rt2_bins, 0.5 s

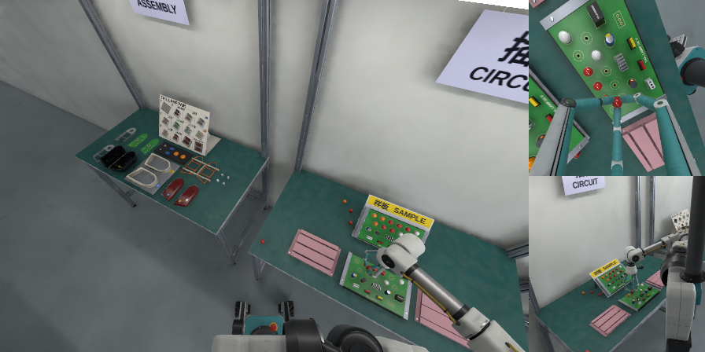R 309 -481 841, 0 7 -100, -4 100 7, 12, tips 0 -12 198, 11 7 199, -11 7 199. Base. Camera 72 -12 1881, 59 1 -81, 0 -100 -1

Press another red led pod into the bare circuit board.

0 124 125 121 128 128 128 188 128 128 128 128 128 128 128 128 128 128 128 128
